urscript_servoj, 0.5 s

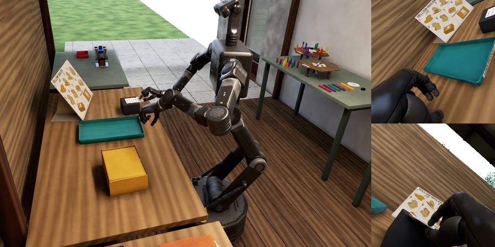R joints 26 58 -76 87 -100 -54 161, 488 -290 879, 85 26 -46, 44 13 89, 0, tips 15 38 125, 16 56 126, 6 43 74, -10 40 66, -21 39 60. L joints 45 67 -61 129 37 -52 45, 418 202 973, 16 -7 -98, -90 39 -18, 25, tips 15 -27 124, 23 -67 125, 6 -67 125, -10 -40 66, -21 -39 59. Torso joints 372. Base. Camera 349 1570 1728, -8 -87 -48, -100 6 5
servoj([0.4556, 1.0153, -1.3213, 1.5120, -1.7471, -0.9422, 2.8133]) # right
rq_move(255) # right
set_thumb([0.015, 0.038, 0.125]) # right
set_index([0.016, 0.056, 0.126]) # right
set_middle([0.006, 0.043, 0.074]) # right
set_ring([-0.010, 0.040, 0.066]) # right
set_little([-0.021, 0.039, 0.060]) # right
servoj([0.7824, 1.1618, -1.0711, 2.2436, 0.6459, -0.9105, 0.7922]) # left
rq_move(189) # left
set_thumb([0.015, -0.027, 0.124]) # left
set_index([0.023, -0.067, 0.125]) # left
set_middle([0.006, -0.067, 0.125]) # left
set_ring([-0.010, -0.040, 0.066]) # left
set_little([-0.021, -0.039, 0.059]) # left
set_torso([0.372])
set_base([0.000, 0.000, 0.0000])

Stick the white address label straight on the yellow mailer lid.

servoj([0.4545, 1.0539, -1.3085, 1.5734, -1.7224, -0.9263, 2.7865]) # right
set_thumb([0.015, 0.047, 0.122]) # right
set_index([0.017, 0.048, 0.123]) # right
set_middle([0.006, 0.043, 0.071]) # right
set_ring([-0.010, 0.040, 0.063]) # right
set_little([-0.020, 0.039, 0.057]) # right
set_little([-0.022, -0.040, 0.059]) # left
set_base([0.000, 0.000, -0.0001])
